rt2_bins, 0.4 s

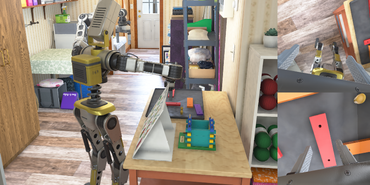R 406 -293 61, 0 0 -100, -82 -57 0, 56. L 381 133 403, 0 0 -100, 0 -100 0, 110. Base. Camera -1150 -1485 797, 68 65 -34, 69 -73 -3

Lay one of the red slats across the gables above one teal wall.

0 126 131 101 128 128 129 125 128 128 128 128 128 128 0 128 128 128
